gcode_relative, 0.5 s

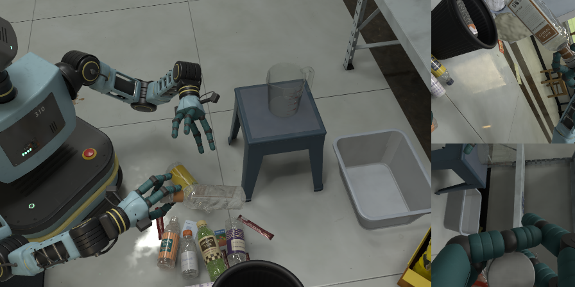R 584 47 517, 19 96 -20, 9 18 98, 0, tips 19 21 109, 19 25 135, -19 18 134, -19 -18 134. L 503 238 448, 65 -70 -29, -15 -49 86, 112, tips 18 75 125, 19 -75 125, -19 -76 125, -19 76 125. Camera 1076 -372 1477, -40 48 -78, 80 59 -4

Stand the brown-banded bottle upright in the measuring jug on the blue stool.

T1 G91 G1 X-5.7 Y1.1 Z37.1 A-11.7 B11.9 C-11.0 S0.0
T2 G91 G1 X-27.7 Y95.3 Z-17.6 A14.1 B-10.2 C7.2 S111.7
